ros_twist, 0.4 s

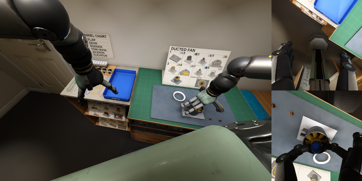R 292 -477 935, 1 0 -100, -2 100 0, 29, tips 0 -24 129, 23 97 133, 0 22 130, -23 95 135. L 405 67 1121, 0 0 -100, 0 -100 0, 126, tips 0 76 145, 23 -74 147, 0 -74 147, -23 -74 147. Base. Camera 125 -23 1470, 59 -17 -79, -28 -96 0

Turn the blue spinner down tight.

right_twist: {linear: {x: -0.003, y: -0.002, z: 0.001}, angular: {x: -0.03, y: -0.01, z: 2.21}}
right_gripper: {position: 0.029}
right_thumb: {thumb_x: 0.000, thumb_y: 0.000, thumb_z: 0.000}
right_index: {index_x: 0.000, index_y: 0.008, index_z: -0.006}
right_middle: {middle_x: 0.000, middle_y: 0.000, middle_z: 0.000}
right_ring: {ring_x: 0.000, ring_y: 0.006, ring_z: -0.005}
left_twist: {linear: {x: 0.000, y: 0.000, z: 0.000}, angular: {x: 0.00, y: 0.00, z: 0.00}}
left_gripper: {position: 0.126}
left_thumb: {thumb_x: 0.000, thumb_y: 0.000, thumb_z: 0.000}
left_index: {index_x: 0.000, index_y: 0.000, index_z: 0.000}
left_middle: {middle_x: 0.000, middle_y: 0.000, middle_z: 0.000}
left_ring: {ring_x: 0.000, ring_y: 0.000, ring_z: 0.000}
cmd_vel: {linear: {x: 0.000, y: 0.000}, angular: {z: 0.000}}
